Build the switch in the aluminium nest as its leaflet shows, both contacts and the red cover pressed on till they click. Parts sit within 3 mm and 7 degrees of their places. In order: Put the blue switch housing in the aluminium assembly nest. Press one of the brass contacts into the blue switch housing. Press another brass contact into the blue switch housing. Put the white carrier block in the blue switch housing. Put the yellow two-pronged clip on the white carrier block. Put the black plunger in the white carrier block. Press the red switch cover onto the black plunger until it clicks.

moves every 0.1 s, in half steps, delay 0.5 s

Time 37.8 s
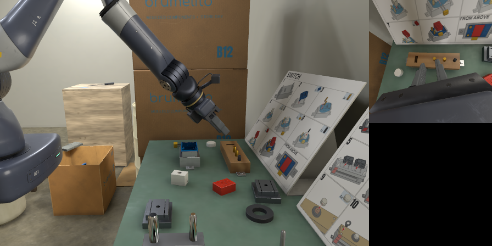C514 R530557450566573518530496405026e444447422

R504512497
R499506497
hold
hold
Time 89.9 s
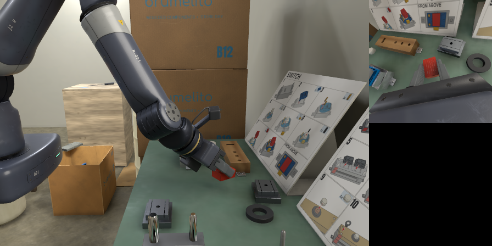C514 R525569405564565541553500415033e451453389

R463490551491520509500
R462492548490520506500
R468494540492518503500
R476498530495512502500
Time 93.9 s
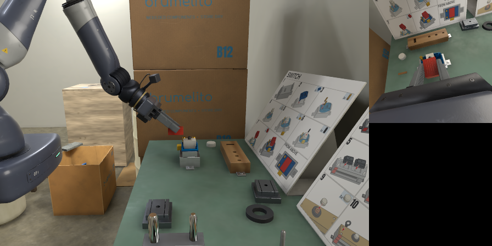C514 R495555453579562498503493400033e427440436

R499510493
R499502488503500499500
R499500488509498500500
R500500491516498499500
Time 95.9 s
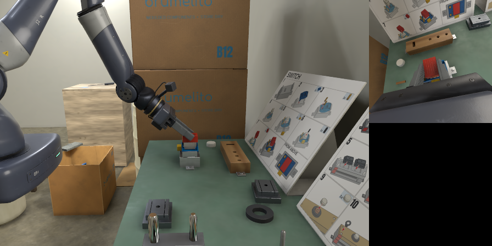C514 R505561452577564503504500400033e435445435

R499514497
hold
hold
R499506497
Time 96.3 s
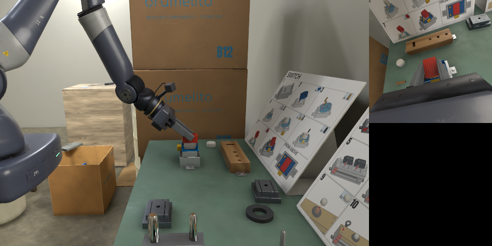C514 R505561452578563503503500400033e436445435

R499500497
R499492497
R499486497
hold
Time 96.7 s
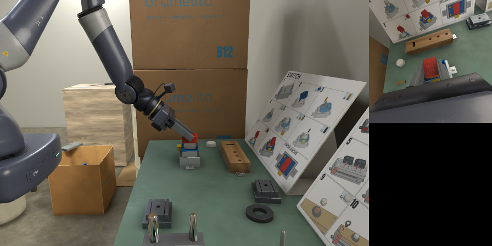C514 R505561452578563503503501400033e436445435

hold
R498498499500500500500
hold
hold
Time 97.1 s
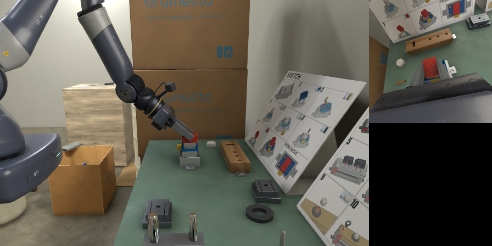C514 R505560452577564503504500400033e435445435

hold
hold
hold
hold
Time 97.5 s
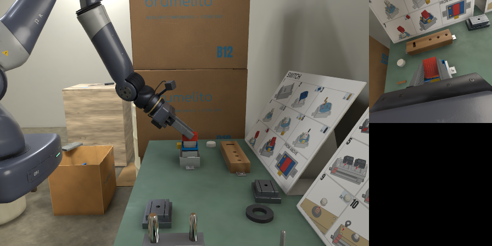C514 R505560452577564503504500400033e434444434

R499506497
R499512497500500500513
R499508497
hold
R498500499
hold
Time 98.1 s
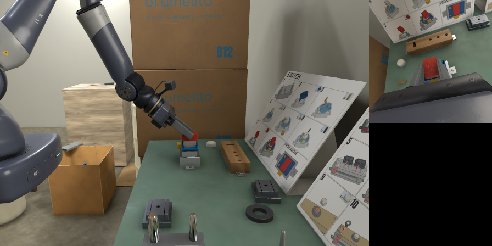C514 R505560452577564503504500400033e434444434

hold
R499498497
hold
hold
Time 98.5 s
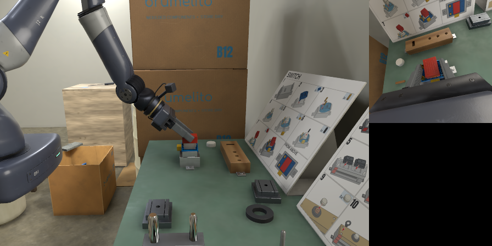C514 R505561452577564503504500400046e436445435

R496482498
R489464499500500500534
R476444499
R465430498
R461424498
R462432496
R471450499
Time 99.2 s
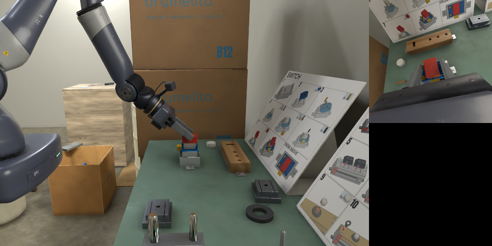C514 R505559452577564503503500400046e435444434

R480468499
R490482497
R495490497
hold
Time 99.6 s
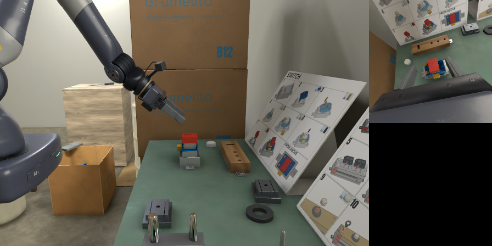C514 R497545452577564503504500400079e422434428

hold
hold
hold
hold
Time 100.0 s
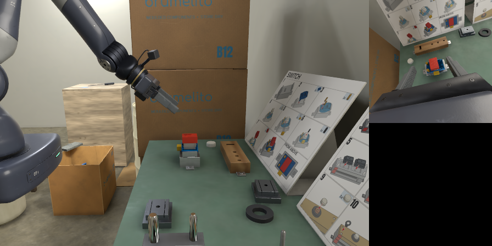C514 R494538452577564503503500400080e413429424

hold
hold
hold
hold
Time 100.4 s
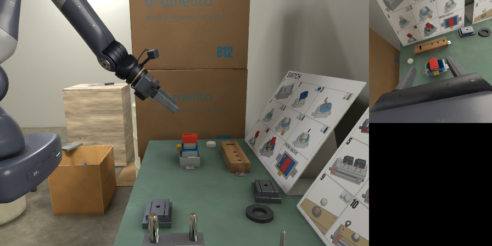C514 R494538452577564503504500400080e413429424

hold
hold
hold
hold
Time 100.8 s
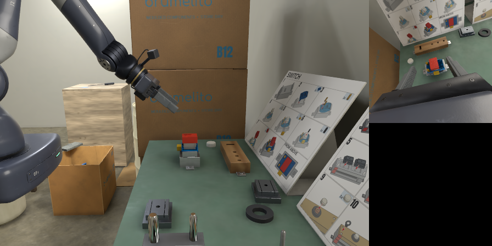C514 R494538452577564503503500400080e413429424

done
